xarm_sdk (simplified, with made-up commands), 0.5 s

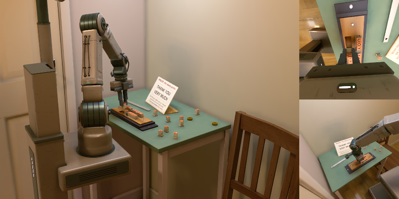R 341 328 78, 2 -13 -99, 99 14 0, 15. Base. Camera -496 -1549 843, 44 83 -34, 88 -47 0
arm.set_servo_cartesian([341.4, 328.5, 78.3, 180.0, 7.8, 98.1])
arm.set_gripper_position(117)
base.move(0.0, 0.0, 0.0)

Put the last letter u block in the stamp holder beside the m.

arm.set_servo_cartesian([342.0, 327.7, 67.0, 180.0, 7.8, 98.8])
arm.set_gripper_position(94)
